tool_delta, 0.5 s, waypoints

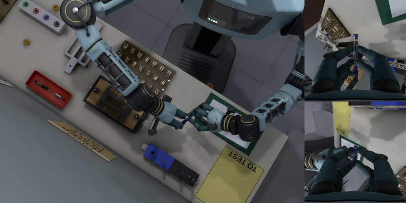R 91 1019 45, 61 74 -30, -70 67 24, 3, tips 19 -8 130, 19 11 131, -19 6 130, -19 -4 130. L 148 1062 70, -71 67 23, 22 52 -82, 3, tips 19 10 130, 19 -9 130, -19 -9 131, -19 10 131. Base. Camera 1186, -1 99 11, 100 1 0

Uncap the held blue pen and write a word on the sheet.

R529500475500501499497t500528481i500458467m500463468r500537467 L502500500500500500497t500483492i500526484m500527483r500473484 B500500500
